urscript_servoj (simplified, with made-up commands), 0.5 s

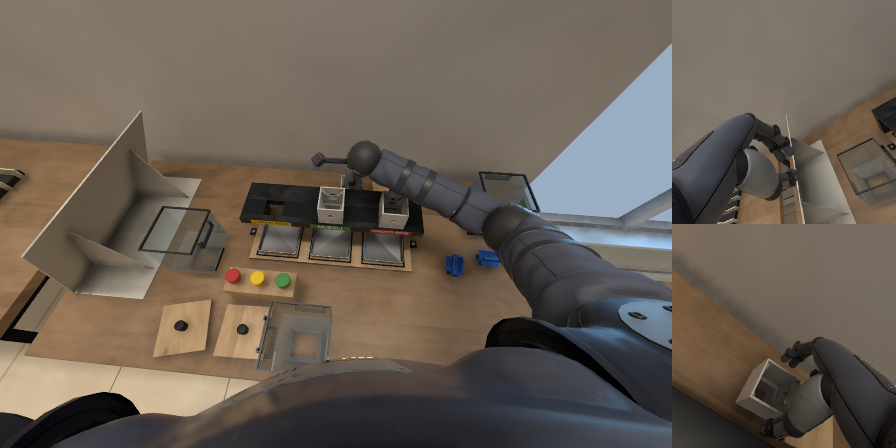R joints 46 28 -60 92 19 -79 65, 604 -139 834, 0 0 -100, 98 -20 0, 81, tips 15 -1 124, 23 95 126, 6 95 125, -10 40 66, -21 39 60. L joints 124 106 -89 128 91 -72 15, 399 410 1176, 25 -4 -97, -95 16 -25, 16, tips 15 -31 124, 24 -62 125, 7 -62 125, -9 -40 66, -21 -39 60. Torso joints 708. Base. Camera 118 -11 1405, 52 -8 -85, -16 -99 0
right: servoj([0.8060, 0.4951, -1.0442, 1.6076, 0.3371, -1.3707, 1.1288])
right: rq_move(40)
right: set_thumb([0.015, -0.001, 0.124])
right: set_index([0.023, 0.095, 0.126])
right: set_middle([0.006, 0.095, 0.125])
right: set_ring([-0.010, 0.040, 0.066])
right: set_little([-0.021, 0.039, 0.060])
left: servoj([2.1689, 1.8454, -1.5556, 2.2322, 1.5933, -1.2582, 0.2626])
left: rq_move(212)
left: set_thumb([0.015, -0.031, 0.124])
left: set_index([0.024, -0.062, 0.125])
left: set_middle([0.007, -0.062, 0.125])
left: set_ring([-0.009, -0.040, 0.066])
left: set_little([-0.021, -0.039, 0.060])
set_torso([0.708])
set_base([0.000, 0.000, 0.0000])

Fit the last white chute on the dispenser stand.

right: servoj([0.7890, 0.4845, -1.0523, 1.5765, 0.3181, -1.3403, 1.1320])
right: rq_move(44)
right: set_thumb([0.015, 0.002, 0.124])
right: set_index([0.023, 0.093, 0.126])
right: set_middle([0.006, 0.093, 0.125])
right: set_little([-0.021, 0.039, 0.059])
left: set_thumb([0.015, -0.030, 0.124])
left: set_middle([0.007, -0.063, 0.125])
left: set_ring([-0.010, -0.040, 0.066])
left: set_little([-0.021, -0.039, 0.059])
set_base([0.000, 0.000, -0.0001])
